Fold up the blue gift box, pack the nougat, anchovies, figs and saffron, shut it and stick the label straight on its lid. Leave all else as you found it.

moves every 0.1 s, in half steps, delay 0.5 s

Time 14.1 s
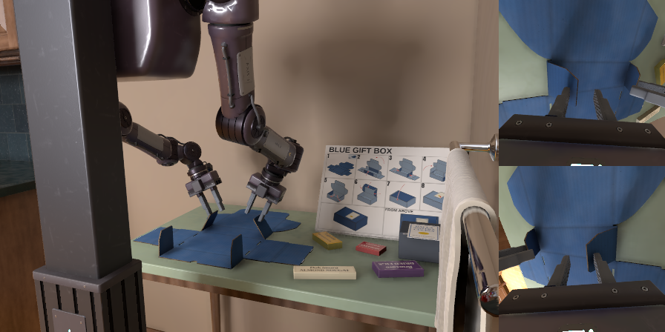C510 R494596565458589518581545464040e491513479 L465596577541589481582455464040e403512519

hold
hold
hold
hold
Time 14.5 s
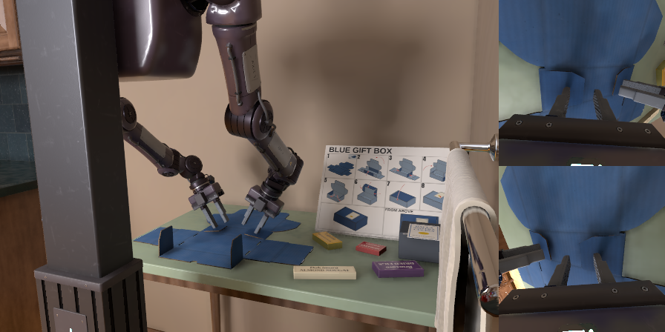C510 R492604566454587520579550465039e494511483 L468604577546587480579450465040e404509525

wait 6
R501470496496500490505 L494470497503500511505e491512480
R504434493491500480511 L491436497507500521511e486522456
R507412493488500472500 L490414499513500527500
R508414489488498469540 L483412497515500531506
R490448485500476477540 L469438492520498528500
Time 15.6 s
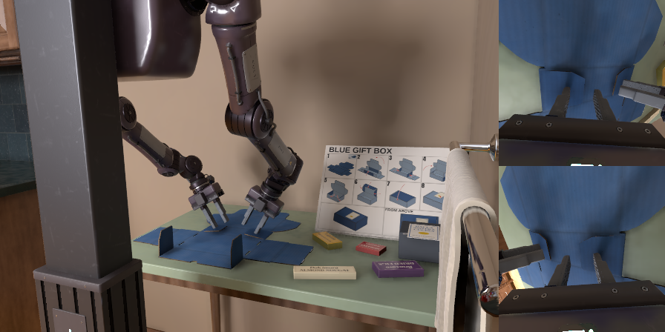C510 R492604566455587520580550465039e495510484 L468604577546587480579450465040e404509525

R470492479512450487540 L454470484526498522500
R459514477518438493532 L447488474529498522500
R457516475520434494500 L447488468530498521500
R457524472521434495500e532504484 L445494450530498512500
